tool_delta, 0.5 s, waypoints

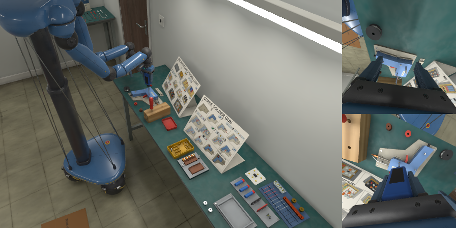R -163 1092 1562, 0 100 0, -88 0 47, 46. L -273 1156 1726, 19 92 -34, 87 0 49, 81. Base. Camera 1289, 1 68 73, 100 -1 0

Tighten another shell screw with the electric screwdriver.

R482525482500500500490 L499500500 B500500500
